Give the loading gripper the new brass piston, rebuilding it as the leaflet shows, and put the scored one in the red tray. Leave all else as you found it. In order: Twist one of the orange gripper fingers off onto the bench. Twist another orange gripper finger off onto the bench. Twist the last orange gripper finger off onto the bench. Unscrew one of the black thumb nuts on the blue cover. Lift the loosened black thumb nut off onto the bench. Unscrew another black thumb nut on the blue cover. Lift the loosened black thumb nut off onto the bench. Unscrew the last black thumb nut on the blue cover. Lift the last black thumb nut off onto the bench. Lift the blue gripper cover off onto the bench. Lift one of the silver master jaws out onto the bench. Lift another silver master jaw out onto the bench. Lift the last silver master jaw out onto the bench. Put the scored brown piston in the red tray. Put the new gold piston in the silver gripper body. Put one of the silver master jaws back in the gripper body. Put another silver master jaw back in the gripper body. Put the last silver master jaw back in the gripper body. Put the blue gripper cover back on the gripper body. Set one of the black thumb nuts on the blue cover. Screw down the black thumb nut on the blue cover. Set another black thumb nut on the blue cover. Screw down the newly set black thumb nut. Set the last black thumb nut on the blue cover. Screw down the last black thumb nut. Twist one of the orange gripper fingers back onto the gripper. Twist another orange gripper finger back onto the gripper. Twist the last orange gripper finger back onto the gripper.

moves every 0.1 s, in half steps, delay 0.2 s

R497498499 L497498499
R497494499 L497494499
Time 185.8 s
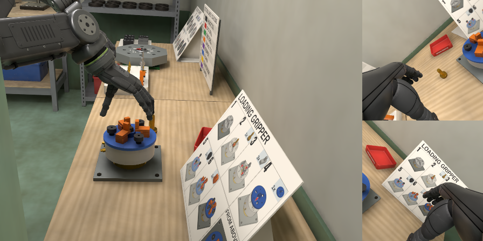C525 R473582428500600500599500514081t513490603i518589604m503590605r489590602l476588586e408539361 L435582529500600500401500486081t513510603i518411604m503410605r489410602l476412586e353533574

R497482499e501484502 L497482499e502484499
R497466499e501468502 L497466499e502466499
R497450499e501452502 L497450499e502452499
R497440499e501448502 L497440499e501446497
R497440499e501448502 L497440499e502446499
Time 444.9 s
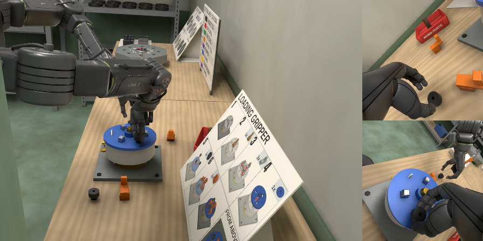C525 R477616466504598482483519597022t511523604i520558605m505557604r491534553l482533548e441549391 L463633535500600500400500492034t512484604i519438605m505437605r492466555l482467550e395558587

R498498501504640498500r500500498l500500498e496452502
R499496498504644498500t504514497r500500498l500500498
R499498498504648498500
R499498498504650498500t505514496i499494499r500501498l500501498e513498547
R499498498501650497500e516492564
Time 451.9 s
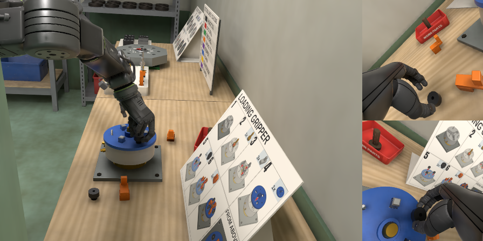C525 R476616466485599506591517463022t511523604i520557605m505557605r492535547l482535543e443534406 L463633536500600500400500492034t512484604i519438605m505437605r492466555l482467550e395558587

R499498503500364500500t500499500i500501500m500501500r500499500
R499498503500352500500t500499500i500502500m500502500r500499500e487498441
R496500502500354500500t500499500i500503500m500502500
R496498500500358500500t499499500i500503500m500503500
R497498499502364499500t499498500i500501500
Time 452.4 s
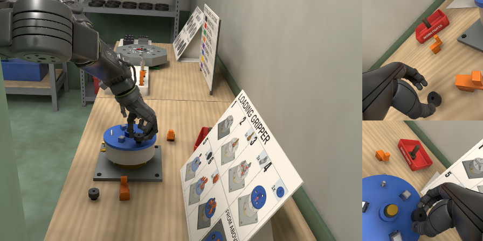C525 R476616466484598493591518538026t512520605i520558605m505558605r492535547l482535543e441533395 L463633535500600500400500492034t512484604i519438605m505437605r492466555l482467550e395558587

R498498501502364499500m500501500e500574470
R497498499503362501500t500498500r500500503l500500502
R495498498501356502500t502502499i500501500r500500506l500498506
R494498497502352504500t502505499i500496500m500496500r500499508l500498507
R493500499502352504500t501505500e515552562
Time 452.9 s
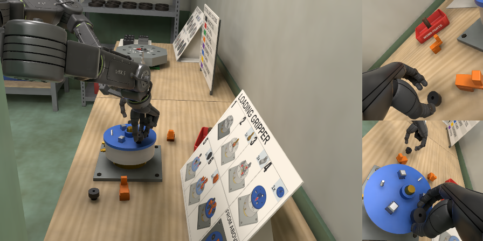C525 R477616466499598481515519597030t511518605i520560605m505560605r492534549l482535544e441546391 L463633536500600500400500492034t512484604i519438605m505437605r492466555l482467550e395558588

R494500501504412503500i500498500m500496500 Le504496498
R496498500503508501500t500501500m500500499e498496496
R499500498500592500500t500508498i499497499m500498499r500500498l501500499 Le502506499
R501496497500636500500t501514496i499495499m500496499l501500498e486448451
R499498498502644499500t502514496i499494499m500495499r500500497
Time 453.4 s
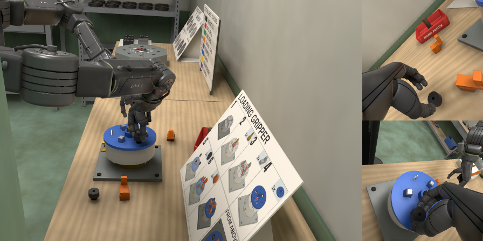C525 R477616466508598484458518589025t512521605i520558605m505557604r492534556l482533550e442551394 L463633536500600500400500492034t512484604i519438605m505437605r492466555l482467550e395557587

R500498500502642499500t503514496i499492498m500494498l501500498
R499498498503640501500m500493498r500500498l501500498e496446500
R499498498502642499500t504514496r500500498e501470511
R499498498504646498500r500500498l500500498
R499498498503650496500r500500498l500500498
